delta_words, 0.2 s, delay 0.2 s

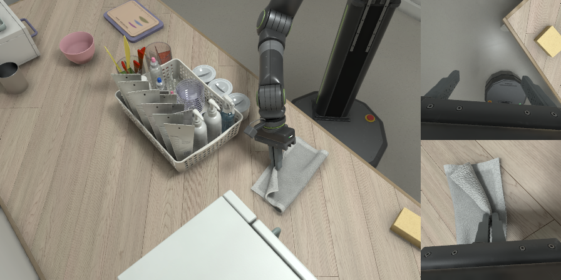R 164 926 546, 13 88 -46, -69 41 60, 3. L 721 721 387, 0 100 0, -100 0 9, 110. Camera 953, -3 82 56, 100 3 0

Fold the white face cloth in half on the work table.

R right 0 open 19 L right 0 tipaway 0
